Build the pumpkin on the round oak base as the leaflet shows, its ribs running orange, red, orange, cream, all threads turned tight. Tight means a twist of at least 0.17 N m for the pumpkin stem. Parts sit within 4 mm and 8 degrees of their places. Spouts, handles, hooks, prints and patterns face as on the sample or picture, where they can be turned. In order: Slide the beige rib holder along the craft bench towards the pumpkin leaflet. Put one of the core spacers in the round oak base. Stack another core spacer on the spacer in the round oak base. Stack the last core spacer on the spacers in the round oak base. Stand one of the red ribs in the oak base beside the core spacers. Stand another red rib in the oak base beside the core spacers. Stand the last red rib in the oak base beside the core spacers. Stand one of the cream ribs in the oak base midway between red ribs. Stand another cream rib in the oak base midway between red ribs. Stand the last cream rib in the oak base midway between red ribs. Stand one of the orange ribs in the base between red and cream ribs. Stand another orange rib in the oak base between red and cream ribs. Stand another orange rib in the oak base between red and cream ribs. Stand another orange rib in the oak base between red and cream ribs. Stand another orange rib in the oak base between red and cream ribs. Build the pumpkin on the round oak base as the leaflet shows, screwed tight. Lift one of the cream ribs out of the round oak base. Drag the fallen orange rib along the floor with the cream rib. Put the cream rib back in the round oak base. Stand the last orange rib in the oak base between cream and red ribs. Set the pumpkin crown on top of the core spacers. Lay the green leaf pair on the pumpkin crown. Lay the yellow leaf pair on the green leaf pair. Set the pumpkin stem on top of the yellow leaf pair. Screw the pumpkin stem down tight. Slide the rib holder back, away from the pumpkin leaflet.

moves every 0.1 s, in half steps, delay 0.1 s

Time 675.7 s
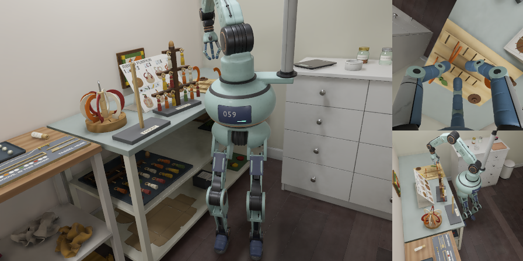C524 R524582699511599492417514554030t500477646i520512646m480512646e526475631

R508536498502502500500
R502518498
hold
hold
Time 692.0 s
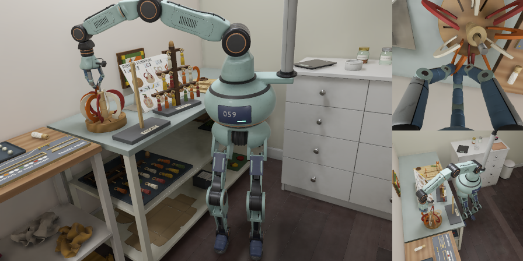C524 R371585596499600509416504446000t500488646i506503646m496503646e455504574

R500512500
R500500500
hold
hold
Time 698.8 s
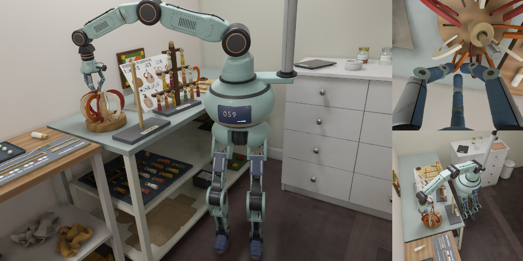C524 R370589597498599511416504446014t500485646i513507646m488508646e454507574

R511446504i507504500m493504500
R525438516498502502500t500494500i505503500
R544434530498506502500
R562436545498510502500
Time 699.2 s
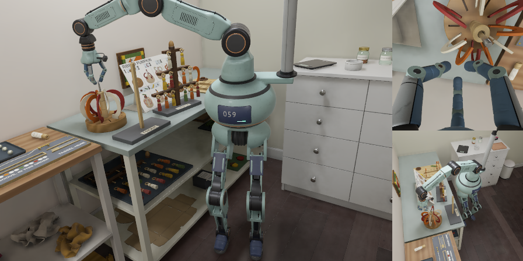C524 R375575600497599510415503448029t500478646i519511646m481512646e460495575

R574446555496514501500m499500500
R580458564496516501500
R583468570496518503500
R583476572496520503500
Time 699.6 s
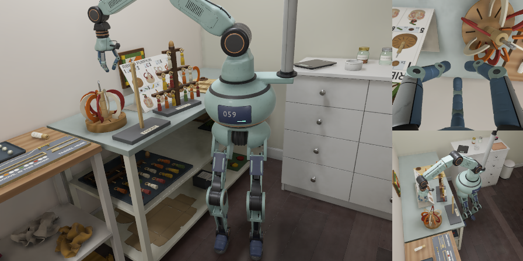C524 R392566613495600508409499458029t500477646i519511646m480512647e472478579

R581482574496520501500
R580488576494520501500
R580492576494522503500
R580494576494522503500
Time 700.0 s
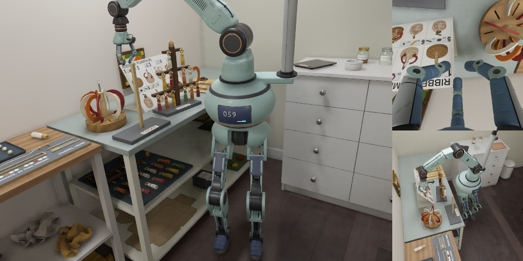C524 R410563630494600505404495473029t500477646i519511646m480512647e483470586

R580496576494522501500
R581500580494522501500
R579502581494524501500
R579502581496524501500
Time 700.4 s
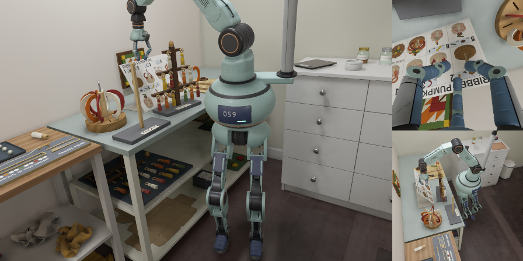C524 R425563644492600501401493487029t500477646i519511646m480512647e489467591

R577502581496522501500
R577502581494522501500
R575504581494524501500
R572506580494524501500
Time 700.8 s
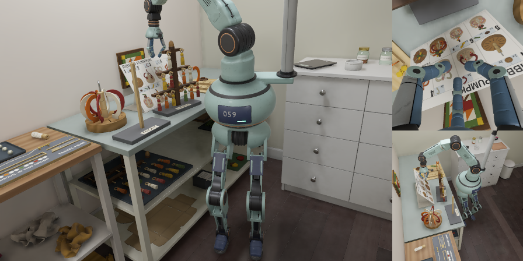C524 R442563662491600498401491505029t500477646i519511646m480512647e496466600

R575506581494522499500
R575506583494522499500
R573508584494522499500
R571510582494522499500
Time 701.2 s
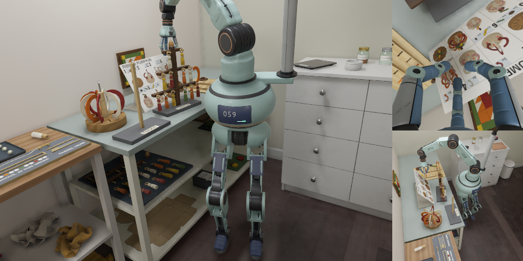C524 R458564680490599495403491523029t500477646i519511646m480512647e503469612

R571510584494522499500
R571512584494522499500
R571516582494522499500
R571522582494520499500
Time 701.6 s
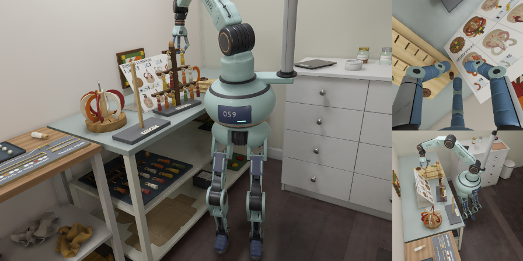C524 R474567698489599491408493539029t500477646i519511646m480512647e509476625

R568528581496518499500
R566536579496516499500
R563546573496514501500
R554556561498512500500
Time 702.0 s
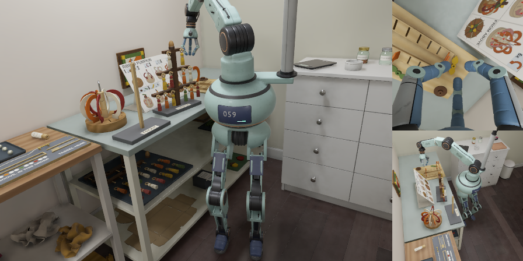C524 R490575717488598487415496552029t500477646i519511646m480512647e517493643

R539562543498508500500
R523558524500504500500
R508546509
R500528500
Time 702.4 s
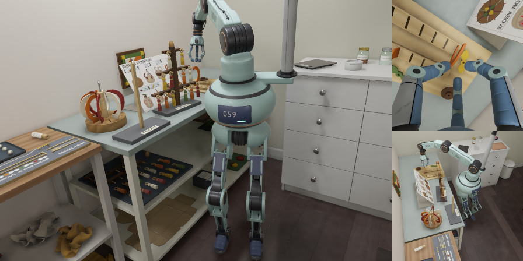C524 R496586723487598487417496555029t500477646i519511646m480512647e520503649

hold
hold
hold
R498518498
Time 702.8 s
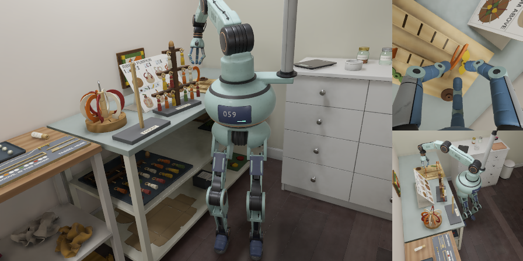C524 R496588723487598487417496555029t500477646i519511646m480512647e520504649

R497536494
R497542494
R499536496
R500520498
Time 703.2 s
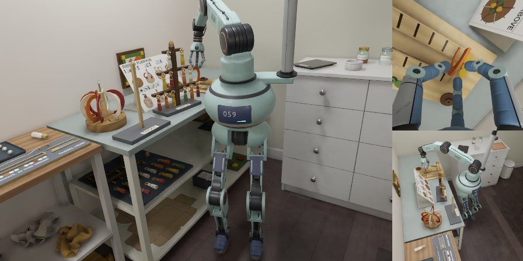C524 R495595722487598487417496555029t500477646i519511646m480512647e519506650

R500506500
hold
Rt500504500i497498500m504498500
hold
Rt500504500i497498500m504498500
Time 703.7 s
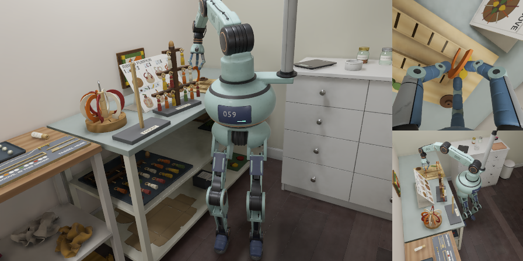C524 R495597722487598487417496555026t500479646i518511646m482511647e519507650

Rt500504500i496498500m504497500
Rt500504500m504497500
Rt500504500i496498500m504497500
Rt500504500i496498500m505498500
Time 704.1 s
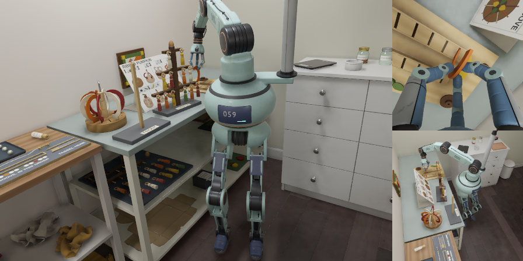C524 R495597722487598487417496555016t500484646i514508646m486508647e519507650

Rt500504500i496498500m505498500
Rt500504500i496498500m505497500
Rt500499500i496497500m505497499
Rt500499500i496497500m505496499
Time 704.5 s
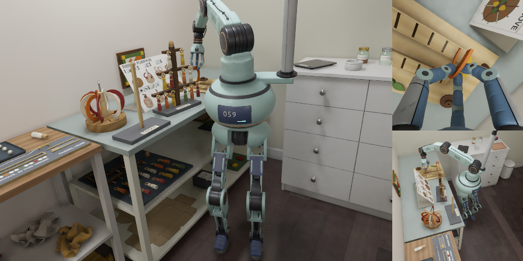C524 R495597722487598487417496555008t500488647i510507647m491506647e519507650

Rt500501500i500499500m504497499
Rt500509496i493496495m507495495
Rt500516492i486491489m514491489
Rt500519489i481488485m519487484
Ri483489487m518487486
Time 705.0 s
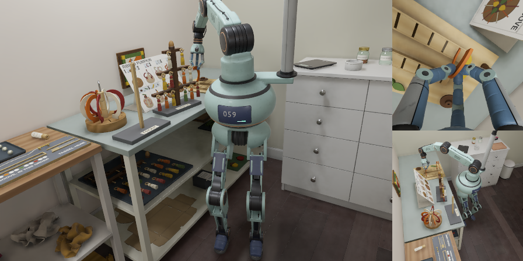C524 R495597722487598487417496555002t500489646i507505645m494505646e519507650

R500496500
R500490500i484489489
R500482500t500516491i483489488m519488486
R500474500
